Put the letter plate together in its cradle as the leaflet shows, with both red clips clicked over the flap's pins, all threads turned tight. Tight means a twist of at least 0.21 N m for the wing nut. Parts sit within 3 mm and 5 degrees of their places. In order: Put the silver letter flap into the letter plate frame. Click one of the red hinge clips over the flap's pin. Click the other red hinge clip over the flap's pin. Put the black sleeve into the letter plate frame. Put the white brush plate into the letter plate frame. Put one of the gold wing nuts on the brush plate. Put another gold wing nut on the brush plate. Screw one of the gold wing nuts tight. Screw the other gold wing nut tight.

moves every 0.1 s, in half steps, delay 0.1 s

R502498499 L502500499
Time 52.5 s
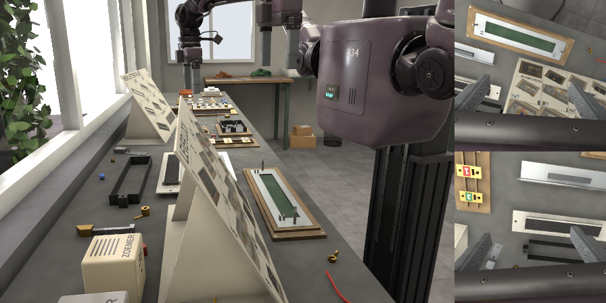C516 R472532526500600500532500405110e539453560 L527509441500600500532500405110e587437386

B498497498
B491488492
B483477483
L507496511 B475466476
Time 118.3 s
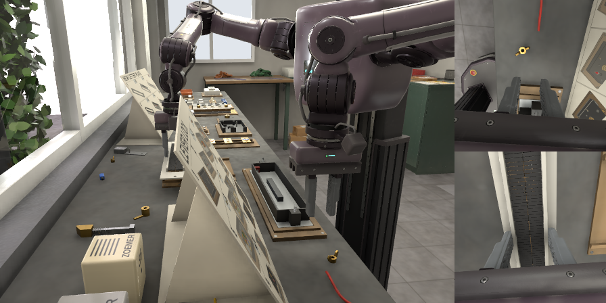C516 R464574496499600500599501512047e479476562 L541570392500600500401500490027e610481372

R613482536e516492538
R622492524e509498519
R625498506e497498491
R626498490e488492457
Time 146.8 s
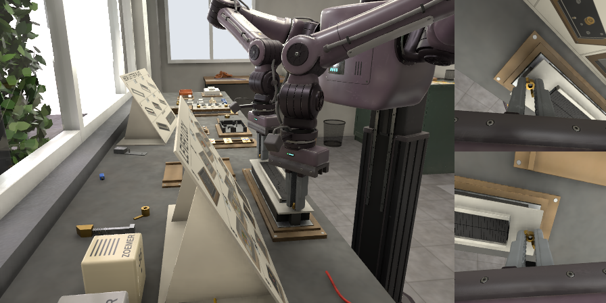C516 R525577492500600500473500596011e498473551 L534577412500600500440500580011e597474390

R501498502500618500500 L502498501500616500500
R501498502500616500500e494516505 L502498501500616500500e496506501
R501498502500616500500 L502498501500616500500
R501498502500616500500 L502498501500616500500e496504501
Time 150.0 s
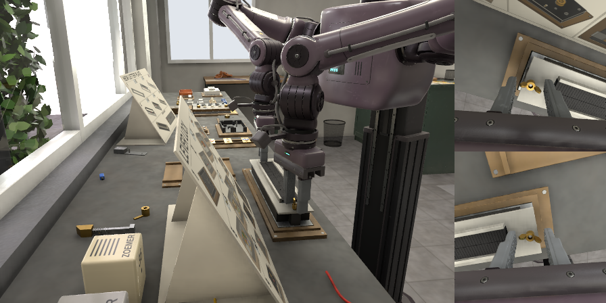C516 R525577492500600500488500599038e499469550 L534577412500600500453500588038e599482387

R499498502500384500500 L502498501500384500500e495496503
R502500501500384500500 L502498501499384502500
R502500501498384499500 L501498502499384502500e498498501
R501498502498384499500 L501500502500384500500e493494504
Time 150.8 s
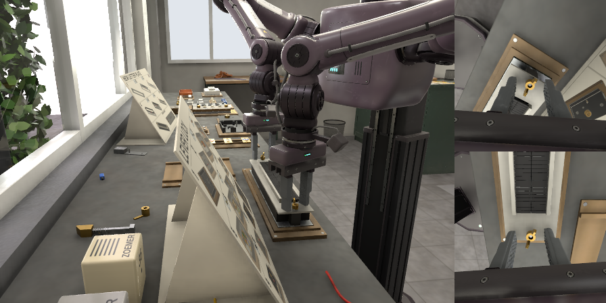C516 R526577492500600500405500469038e504459545 L534577412500600500423500436038e599482387

R499500502500384500500 L501498502500384500500e496502501
R499500502500384500500e495506503 L501498502500384500500e493498502
R499498502500384500500 L501498502500384500500
R501500502500384500500 L501498502500384500500e499516498
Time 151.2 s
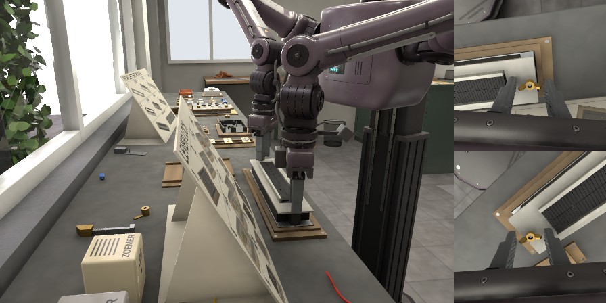C516 R525577492500600500464500407038e505458545 L534577412500600500501500400038e599482387

R502498501500392500469 L502498501500392500469
R502498501500434500500 L502500501500432500500
R501500502500478500500 L501500502
hold
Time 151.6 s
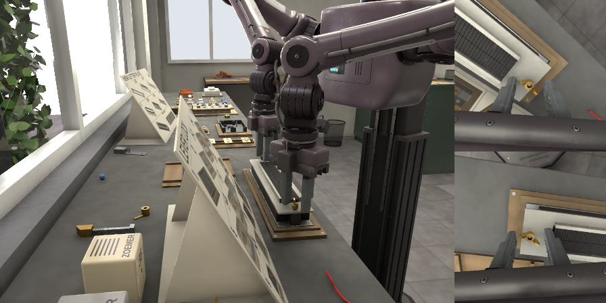C516 R525577492500600500535500406038e507455543 L534577412500600500567500426038e599485386

R501500502498500499500
hold
hold
R501500502500500500495
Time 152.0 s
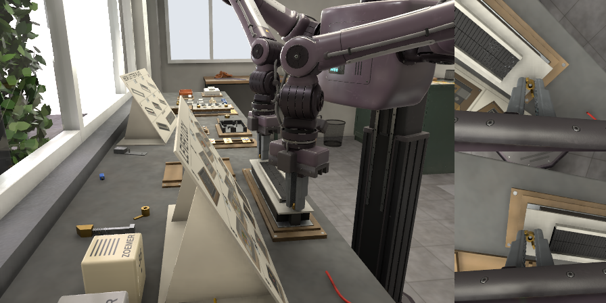C516 R525577492500600500537500407011e507455543 L534577412500600500568500427012e599485386

hold
L502498501500500500495
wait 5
R501500502500550500500 L501498502500548500500e493492504
R501500502500598500500 L501498502500598500500
R501500502500614500500 L502498501500616500500e492482506
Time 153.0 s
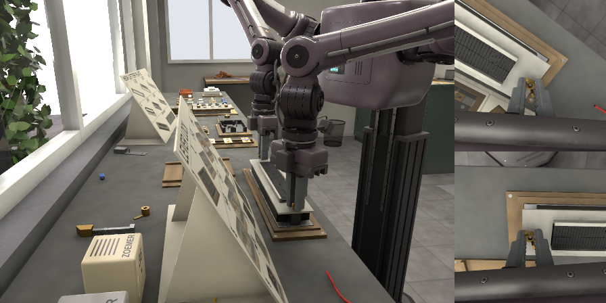C516 R526577492500600500511500401011e506456544 L534577412500600500548500412011e599485386

R501500502500616500500 L502498501500616500500
R501500502500616500500 L502498501500616500500e492484506
R501500504500616500500 L502498501500616500500
R501500504500618500500 L502498501500616500500e491480508
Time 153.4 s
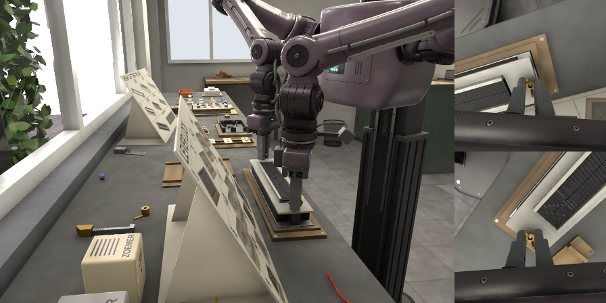C516 R525577492500600500431500427011e503462546 L534577412500600500462500407011e598481387

R501500504501618498500e491522510 L502498501500616500500
R501500504501616498500 L502498501498616499500
R501500504500616500500 L502498501499616502500e491480510
R503500505500616500500 L502498501500616500500
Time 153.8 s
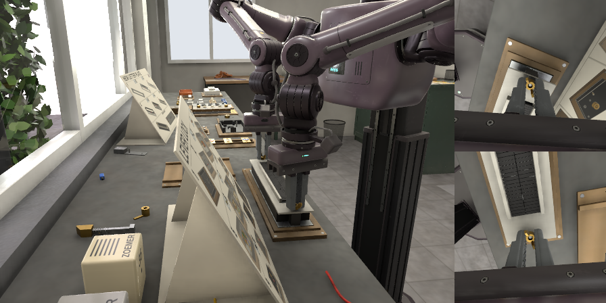C516 R525577492500600499400500508011e500467549 L534577412500600500404500471011e597477389

R503500505500616500500 L502498501498616499500e495496503
R501500504501616498500 L502498501499616502500
R501500502501616498500e493520504 L502498501500616500500e498504501
R503500503500616500500 L502498501498616499500
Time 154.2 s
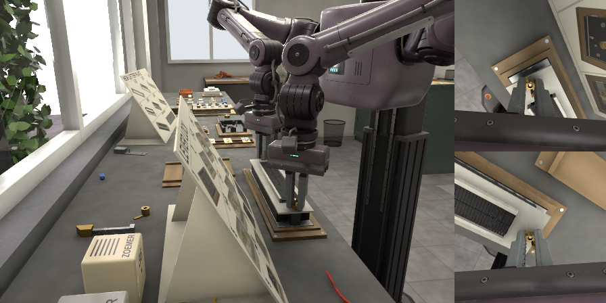C516 R525577492500600499443501582011e498472551 L534577412500600500417500555011e597474389

R503500503500616500500 L500498500500616500500e496504501
R501500502501616498500 L502498501500616500500
R501500502501616498500e494520505 L502498501500616500500
R501500502500616500500 L502498501500616500500e496506499
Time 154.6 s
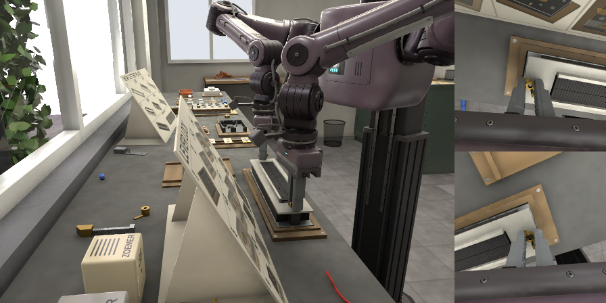C516 R525577492500600500528500596011e497477553 L534577412500600500490500600011e597475390

R501500502500616500500 L502498501500618500500
R501500502500616500500e501502498 L502498501500618500500e498504499
R501500502500616500500e501492496 L501498502500616500500
R501500502500616500500 L501498502500616500500e498498501
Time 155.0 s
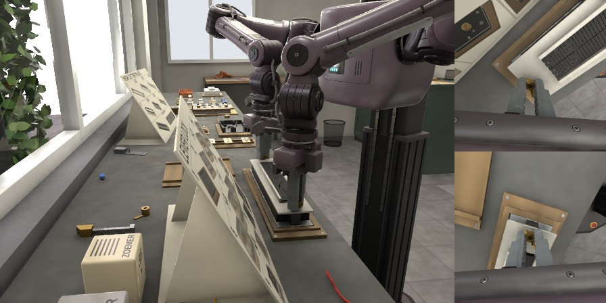C516 R525577492500600500592500539011e496479553 L534577412500600500571500570011e597475389

R501500502500616500500e498514501 L501498502500616500500e498508499
R499500502500618500500e501494496 L501498502500616500500
R499500502500608500527 L501498502500608500527
R499500502500566500500e501498498 L501498502500568500500
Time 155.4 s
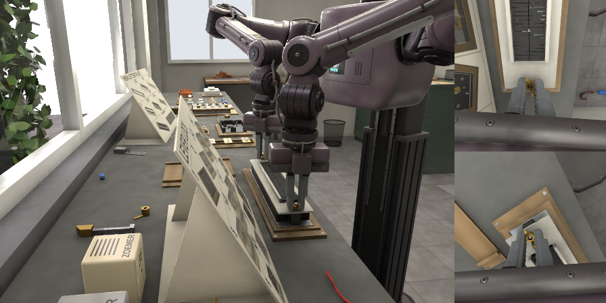C516 R525577492500600500589500454011e496479553 L534577412500600500600500490011e597474390

R501500502500524500500
L502498501500504500500
hold
hold
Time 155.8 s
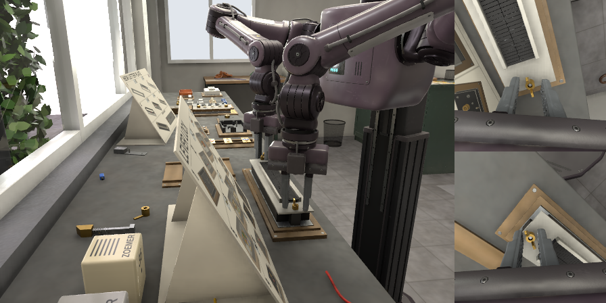C516 R525577492500600500578500437027e496479553 L534577412500600500596500470037e597473390

R502498501
hold
R502498501500492500500 L501500502500492500500
R502498501500450500500 L501498502500450500500
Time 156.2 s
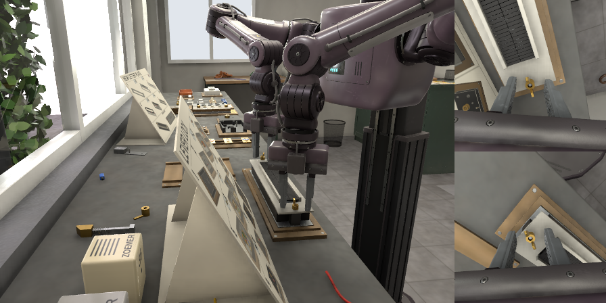C516 R525577492500600500579500438038e496479553 L534577412500600500596500471038e597473390

R500498500500406500500 L501498502500406500500
R501498502500388500500e503482497 L502498501500388500500
R501500502500386500500 L502498501500384500500
R502500501500384500500e504482493 L501498502500384500500
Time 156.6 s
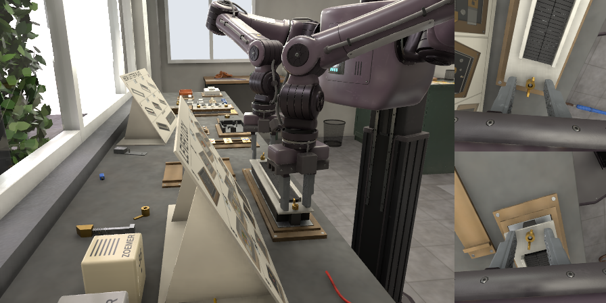C516 R525577492500600500600500502038e497477552 L534577412500600500592500539038e597476389

R501500502500384500500 L501500502500384500500
R501498502500384500500e508476494 L501500502500384500500e499516498
R501498502500384500500 L501498502500384500500
R502498501500384500500e507478492 L501496502498384499500
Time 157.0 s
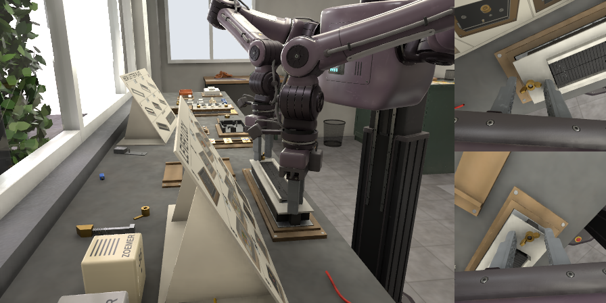C516 R525577492500600500561500579038e498472551 L534577412500600500528500596038e598480387

R502498501500384500500 L502498501498384499500e496510499
R501500502500384500500 L502500501500384500500e495496503
R501500502498384499500 L502500501500384500500
R501498502498384499500e511476491 L501498502499384502500e496504501
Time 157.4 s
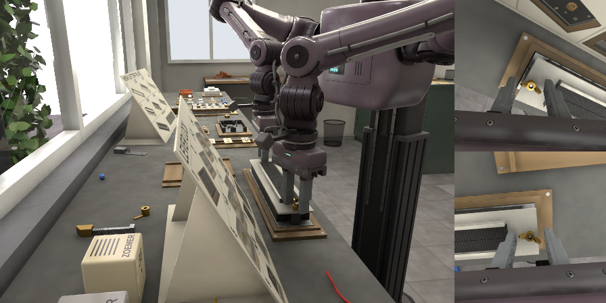C516 R525577492500600500478500597038e500467549 L534577412500600500443500582038e599482387

R501498502500384500500 L501498502500384500500e495498503
R502498501499384502500 L501498502500384500500
R501498502500384500500 L501498502498384499500e496500501
R499498502500384500500 L502498501498384499500e493492504
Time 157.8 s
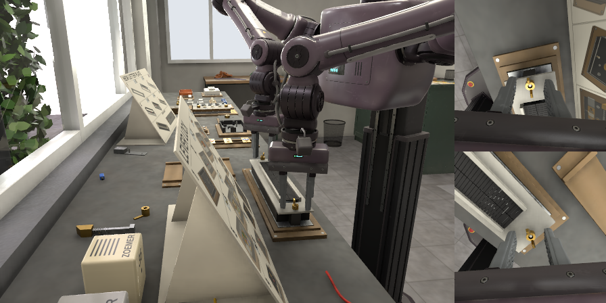C516 R526577492500600500410500544038e503462546 L534577412500600500400500508038e599483387

R502500501498384499500e506490493 L501498502500384500500
R501500502500384500500e501500498 L501498502500384500500e496502501
R501500502500384500500 L501498502500384500500e495496503
R501498502500384500500e498502499 L501498502500384500500
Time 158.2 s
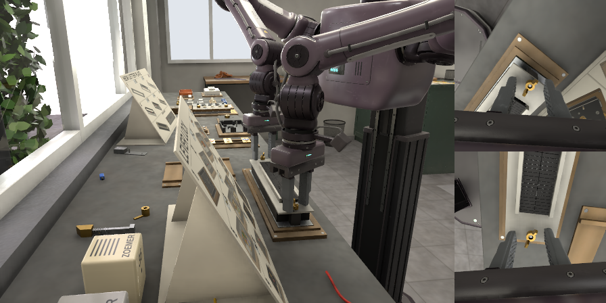C516 R525577492500600500409500458038e505459545 L534577412500600500431500428038e599482387

R501498502500384500500 L501498502500384500500e496502501
R499500502500384500500e498504501 L501500502500384500500e495500503
R499500502500384500500 L502500501500384500500
R501498502500384500500 L501498502500384500500
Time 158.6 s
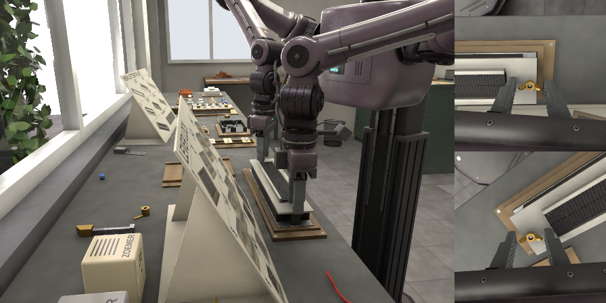C516 R525577492500600500475500403038e505458545 L534577412500600500512500401038e599482387

R502498501500392500469 L502498501498392499469e496514499
R502500501500434500500 L502498501500434500500
R501500502500476500500 L501498502500478500500
L501500502500496500500
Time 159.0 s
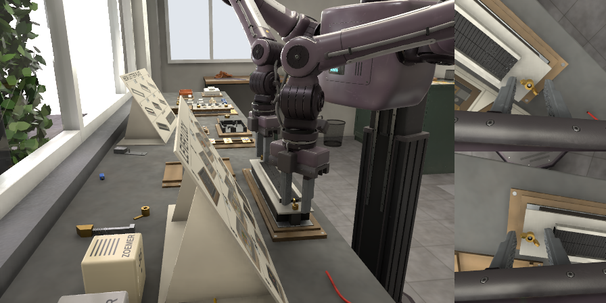C516 R525577492500600500536500407038e507455543 L534577412500600500568500427038e599485386

hold
hold
hold
hold
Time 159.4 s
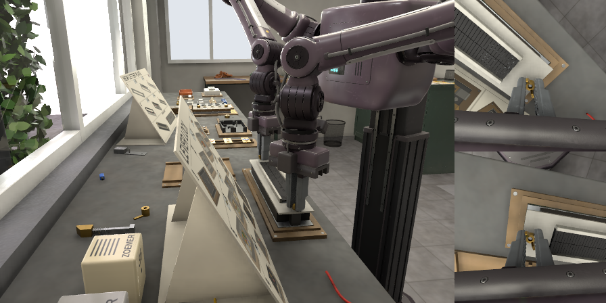C516 R526577492500600500537500407011e507455543 L534577412500600500568500427011e599485386

R499498502500502500495 L499498502500500500495
hold
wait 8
R499500502499548502500 L501498502499550502500
R499500502499598502500 L501498502499598502500e492486506
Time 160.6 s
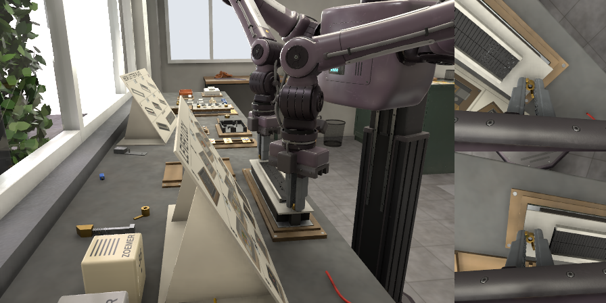C516 R526577492500600500532500405011e507455543 L534577412500600500565500424011e599485386

R499500504500616500500 L501498502500614500500
R499500504500616500500 L501498502500616500500
R499500504500616500500 L501498502500616500500e489484507
R500498506500618500500 L501498502500616500500
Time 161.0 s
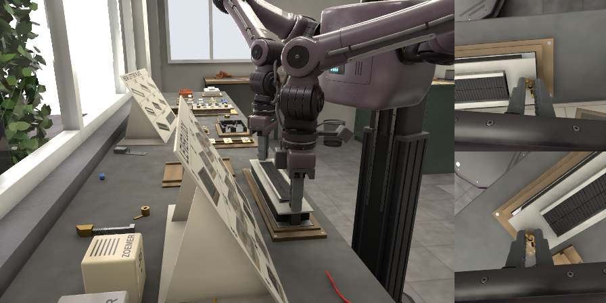C516 R526577491500600500449500414011e504461546 L534577412500600500484500401011e599482387

R500500506500618500500 L501498502500618500500e489480509
R500500506500618500500 L501498502500616500500
R502500507500618500500e491522508 L501498502500616500500
R502500507501616498500 L501498502500616500500
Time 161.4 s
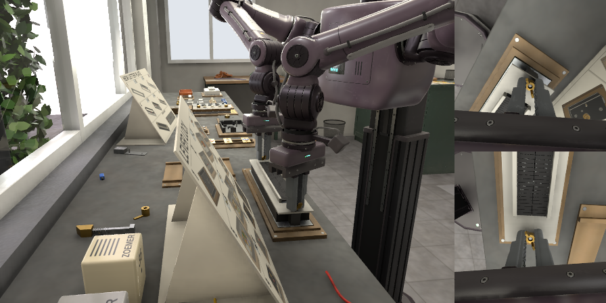C516 R525577491500600499401500486011e500467549 L534577412500600500413500450011e598478388

R504500507501616498500 L501498502500616500500
R504500507502616499500 L501498502500616500500
R505500506502616499500e493520504 L501498502500616500500
R507500506501616498500 L501498502500616500500e496508499
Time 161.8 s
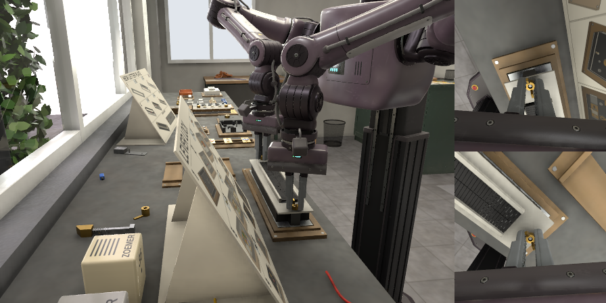C516 R525577491500600500426500567011e498472551 L534577412500600500407500536011e597474390

R507500506501618498500 L501498502500618500500
R507500504501618498500 L501498502500616500500e496504501
R505500504501616498500 L503498503500616500500
R503500503501616498500e494520505 L503498503500616500500e495500503
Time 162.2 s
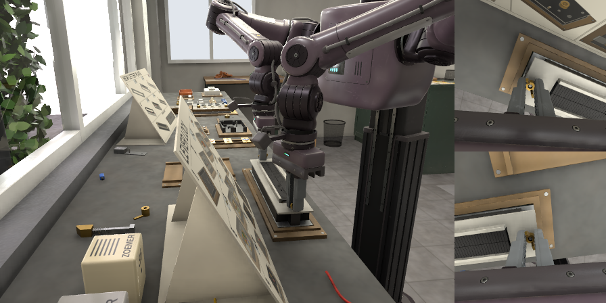C516 R525577492500600500506500600011e497476552 L534577412500600500469500595011e597475390

R504500501500616500500 L501498502500616500500e496508499
R504500501500616500500 L501498502500616500500
R504500501498616499500e500498500 L501498502500616500500e496504501
R502500499498616499500 L501498502500616500500
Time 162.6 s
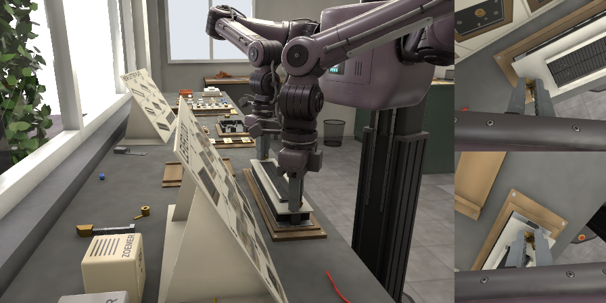C516 R525577492500600500581500558011e496480553 L534577412500600500554500584011e597475390

R502500499498616499500e498508501 L501498502500616500500e492498506
R502500499498616499500e501500498 L501498502501616498500e495502503
R500500500500616500500e501494496 L501498502501618498500
R500500500500610500527 L501498502500610500527
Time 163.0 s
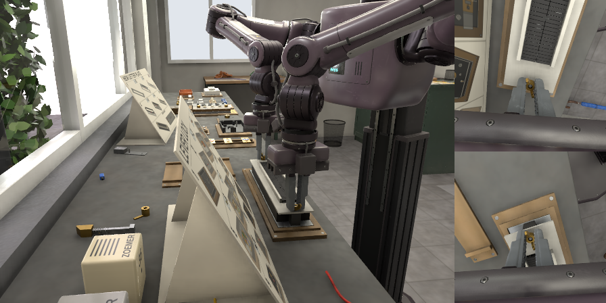C516 R526577492500600500597500475011e496479553 L534577412500600500599500512011e597475390

R500500500500568500500 L499498502500566500500
R500500500499522502500 L499498502500522500500
hold
R501498502500500500500 L501498502
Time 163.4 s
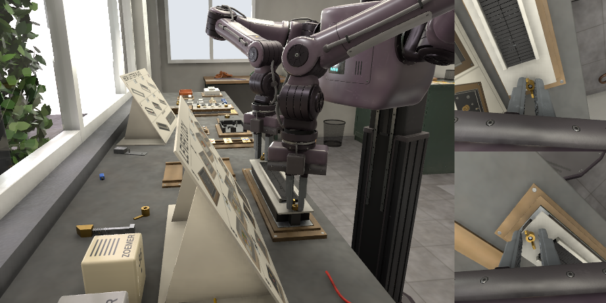C516 R525578492500600500578500438030e496481553 L534577412500600500596500471012e596472391

hold
hold
L502498501500500500500
R502500501500492500500 L502498501500492500500
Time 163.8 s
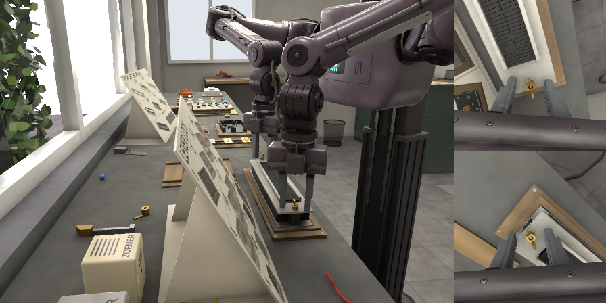C516 R525577492500600500578500438038e496481553 L534577412500600500596500471038e596472391

R502500501500450500500e504486495 L502498501500450500500
R502498501500406500500 L501500502500408500500
R502496501498388499500 L501498502500388500500
R501498502500386500500e504480495 L502498501500384500500
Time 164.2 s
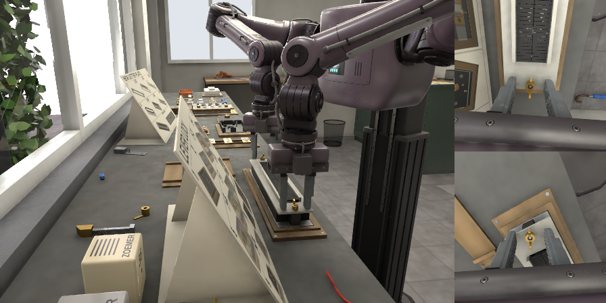C516 R525577492500600500598500481038e497478552 L534577412500600500598500518038e597475390

R501500502500384500500 L502500501500384500500
R502500501500384500500e505480491 L501500502500384500500
R502500501500384500500 L501498502500384500500
R501498502500384500500e509478492 L502498501498384499500e497514495
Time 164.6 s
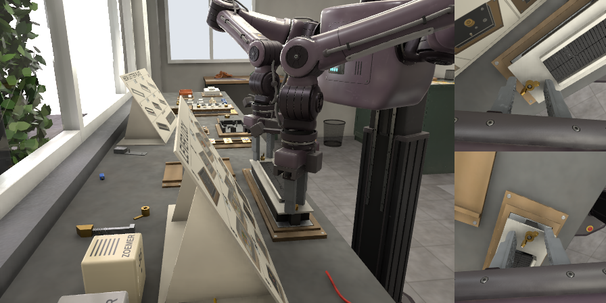C516 R525577492500600500577500564038e498474551 L534577412500600500548499588038e598480388

R501498502498384499500 L501498502498384499500
R501498502498384501500e508480494 L501498502499384502500
R501500502499384502500 L501500502499384502500e498500501
R502498501500384500500 L502498501500384500500
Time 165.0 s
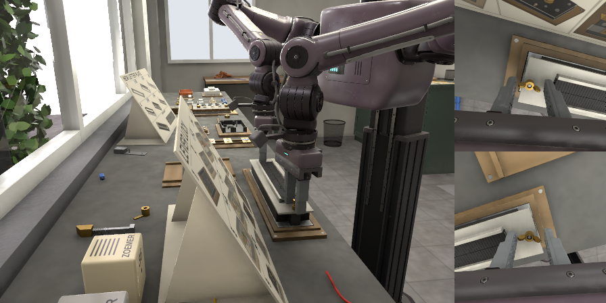C516 R525577492500600499500501600038e499469550 L534577412500600500462500593038e599483387

R501498502500384500500e512476489 L501496502500384500500e496504501
R501500502500384500500 L501500502500384500500e493494504
R501498502500384500500 L502498501500384500500
R501498502500384500500 L501498502500384500500e496504501
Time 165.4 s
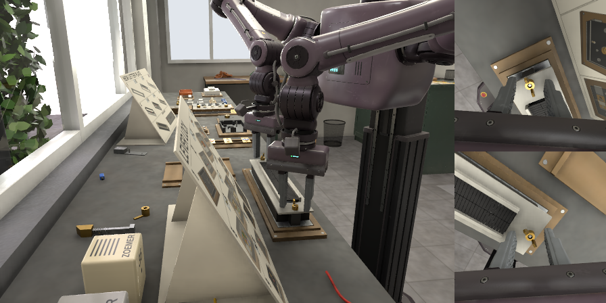C516 R525577492500600500422500563038e502464547 L534577412500600500405500530038e599482387

R502500501500384500500 L501500502500384500500e493496504
R500500500498384499500 L502498501498384499500
R499498502498384499500e502494499 L501498502500384500500e496504501
R501498502500384500500 L501498502500384500500e495494503
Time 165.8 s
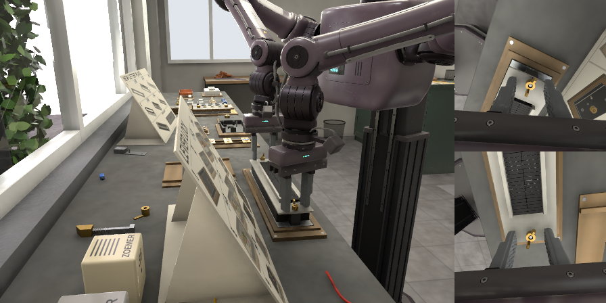C516 R525577492500600500402500479038e505459545 L534577412500600500417500445038e599483387

R501500502500384500500e499504498 L501498502500384500500
R501498502500384500500e496506501 L501498502500384500500e496502501
R501498502500384500500e498502499 L502498501500384500500e495498503
R501500502500384500500e498504499 L502500501500384500500
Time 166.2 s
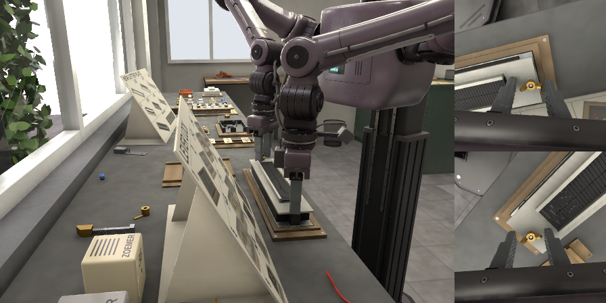C516 R525577492500600500454500411038e505459545 L534577412500600500490500400038e599482387

R501500502500384500500 L501500502500384500500
R502498501500392500469 L501498502500392500469
R502498501500434500500 L501498502500434500500
R502500501498476499500 L502498501500476500500
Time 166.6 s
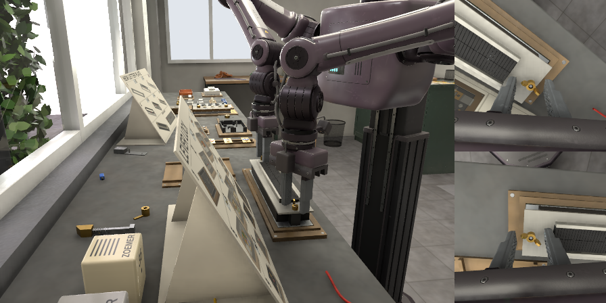C516 R526577492500600500533500406038e506457543 L534577412500600500565500424038e599485386

hold
hold
hold
hold
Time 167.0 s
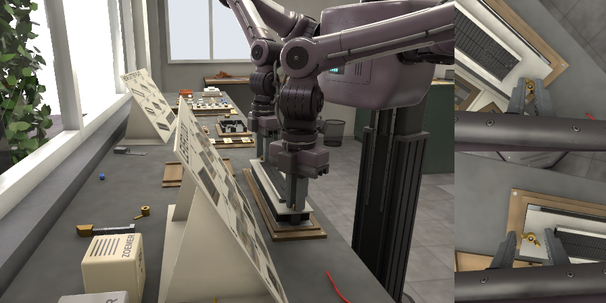C516 R526578492500600500537500407038e506457544 L534577412500600500569500427011e599486386

R499498502 L499498502500502500495
hold
hold
L501498502
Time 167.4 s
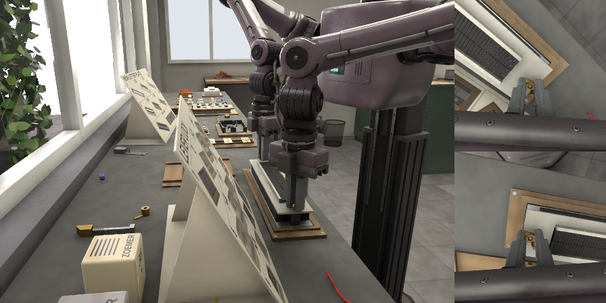C516 R526577492501600500537499407011e506457544 L534577412500600500568500427011e599486386

hold
R501500504501500502495
hold
R501500504500500500500
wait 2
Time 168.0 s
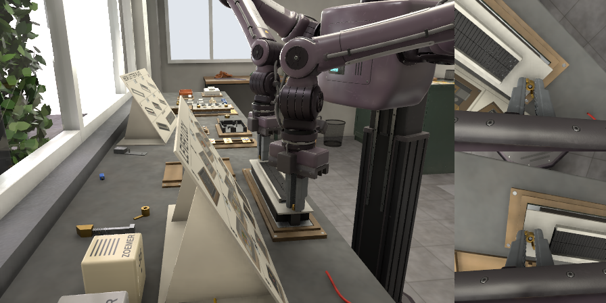C516 R525577492500600500537500407011e506457544 L534577412500600500568500427011e599486386

hold
hold
R501500504500550500500 L501498502499548502500e494488505
R501500504500600500500 L501500502499598502500
R501500504500616500500 L501500502500614500500
